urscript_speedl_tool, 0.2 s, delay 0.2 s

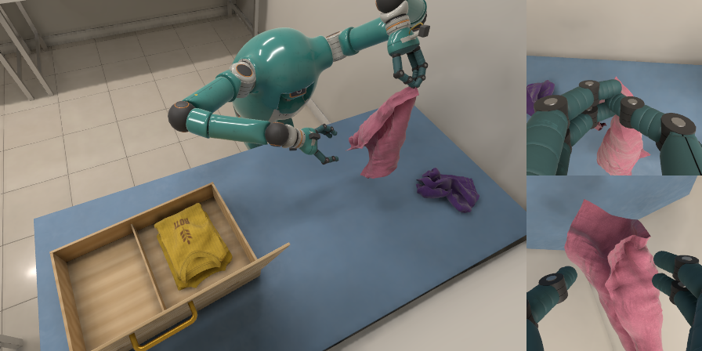R 278 771 670, 86 46 23, -9 -31 95, 71, tips 0 -44 146, 12 44 147, -12 44 147. L 443 517 686, 35 62 -70, -90 1 -44, 0, tips 0 0 141, 12 -2 143, -12 -4 144. Base. Camera 1030, 4 82 57, 100 -5 0

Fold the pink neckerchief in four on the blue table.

speedl(in_tool([-0.021, 0.000, 0.071, 0.00, 0.00, 0.00]), a=5) # right
rq_move(137) # right
set_thumb([0.000, 0.034, 0.000]) # right
set_index([0.000, -0.018, 0.001]) # right
set_middle([0.000, -0.018, 0.001]) # right
speedl(in_tool([0.000, 0.000, 0.000, 0.00, 0.00, 0.00]), a=5) # left
rq_move(255) # left
set_thumb([0.000, 0.000, 0.000]) # left
set_index([0.000, 0.000, 0.000]) # left
set_middle([0.000, 0.000, 0.000]) # left
set_base([0.000, 0.000, 0.00])
